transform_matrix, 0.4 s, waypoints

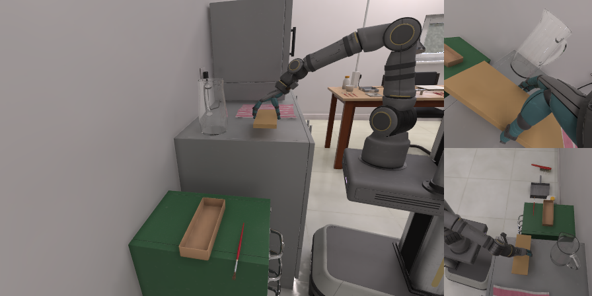R 489 9 242, 0 19 -98, 99 12 2, 81, tips 4 -9 102, 19 87 104, 3 88 104. Camera 302 907 500, 37 -84 -40, -92 -38 -5
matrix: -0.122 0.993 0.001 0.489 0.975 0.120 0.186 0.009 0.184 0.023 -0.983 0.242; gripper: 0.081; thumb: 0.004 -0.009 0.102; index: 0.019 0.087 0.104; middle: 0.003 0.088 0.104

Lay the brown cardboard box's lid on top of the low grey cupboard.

matrix: -0.123 0.992 -0.001 0.483 0.976 0.122 0.182 -0.018 0.181 0.021 -0.983 0.221; gripper: 0.069; thumb: 0.004 -0.006 0.103; index: 0.019 0.086 0.104; middle: 0.004 0.085 0.104
